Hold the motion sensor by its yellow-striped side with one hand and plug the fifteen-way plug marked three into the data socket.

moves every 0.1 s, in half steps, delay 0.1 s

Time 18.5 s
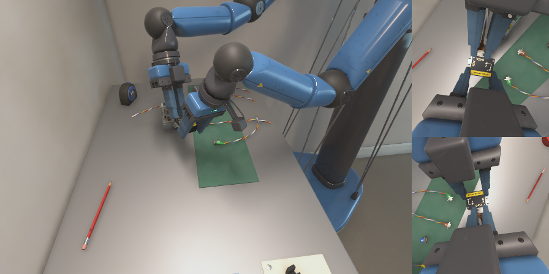C540 R484598390514586452424478438013e536550470 L491603382457588522576522561044e583584399

R512504491495500495500 L496496507501502502500
R509502493497500497500 L497498505
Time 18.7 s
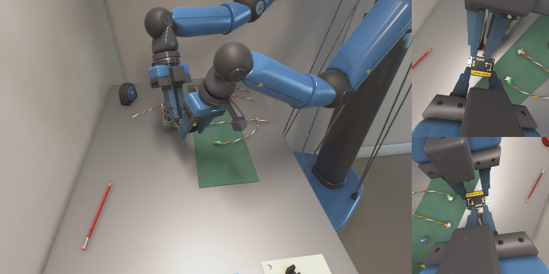C540 R484598390514586452424478438013e536550470 L491603382458588521576522561044e583584399

R505500496 L499498502502500501500
R502500499500500500500 L500498500500498500500
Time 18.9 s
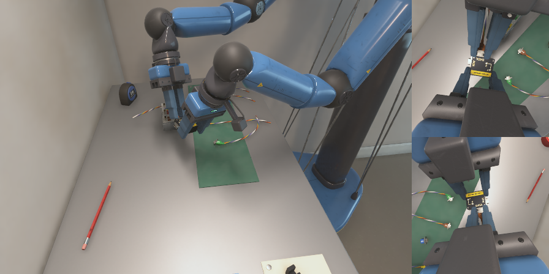C540 R484598390514586451424478439013e536550470 L491603382458588522576522561044e583584399

R499500502 L501500498
hold
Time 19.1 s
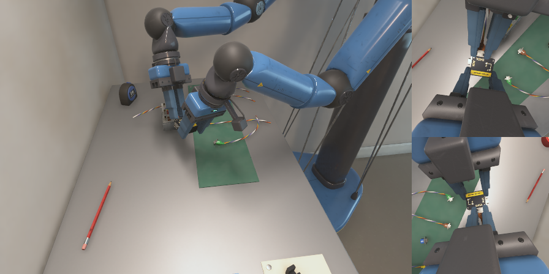C540 R484598390514586451424478439013e536550470 L491603382458588521576522561044e583584399

R497498505500502500500 L503500497
hold
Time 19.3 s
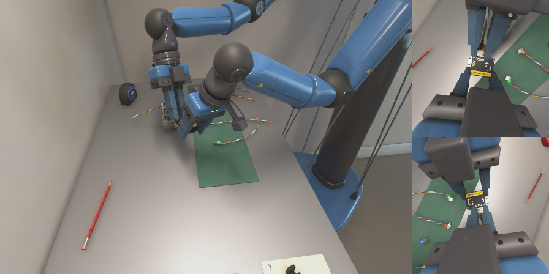C540 R484598390515586451424478439013e536550470 L491603382458588521576522561044e583584399

L503500495499498498500
hold
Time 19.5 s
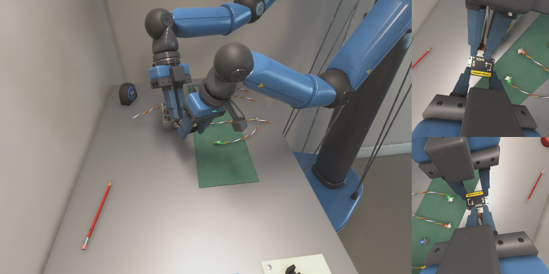C540 R484598390515586451424478439013e537551470 L491603382458588521576522561044e583584399

hold
R499498502502500501523 L501500498
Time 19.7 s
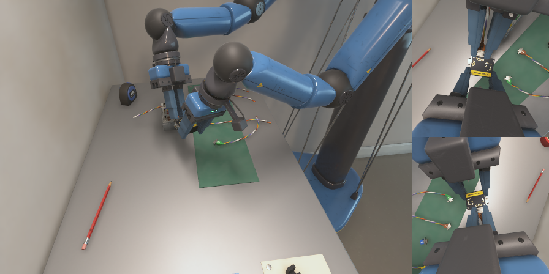C540 R484598390514586450424478439013e537551470 L491603382458588521576522561044e583584399

R501498502500500500500 L500498500500500500500
R501498502500500500500
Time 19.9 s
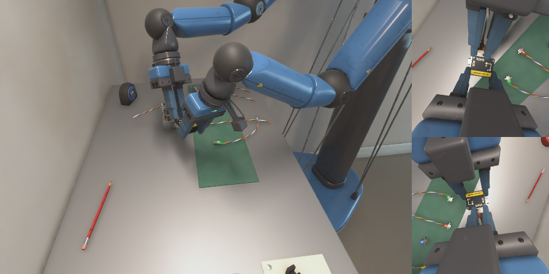C540 R484598390514586451424478439013e537550470 L491603382458588521576522561044e583584399

R501498502
R501490504
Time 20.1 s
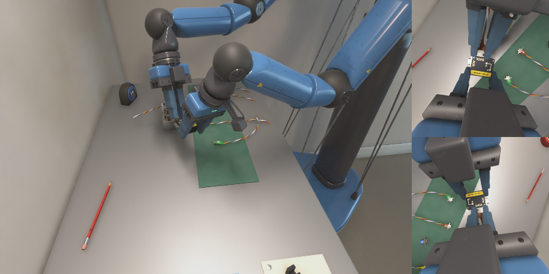C540 R484598390514586451424478439017e537551470 L491603382458588522577522561044e583584399

R500478508 L500500500
R499460513 L496500499499500496500
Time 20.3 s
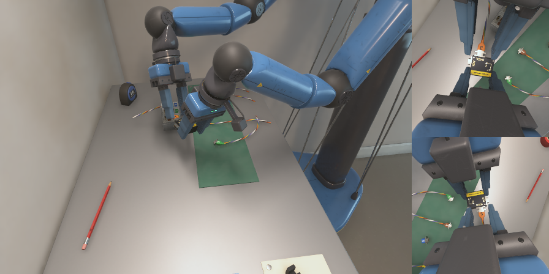C540 R484596391514586451424478439036e537551471 L491603382458588521576522561044e583584399

R500444516500500500534 L487502497497500490500
R501436518 L476508496497500482500
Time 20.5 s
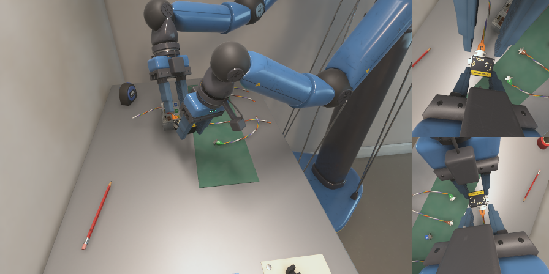C540 R484591392514586451424478439043e537552471 L490604381460589521577520561044e582584398

R499434519 L467516493497500474500
R498432517 L462528492496500470500
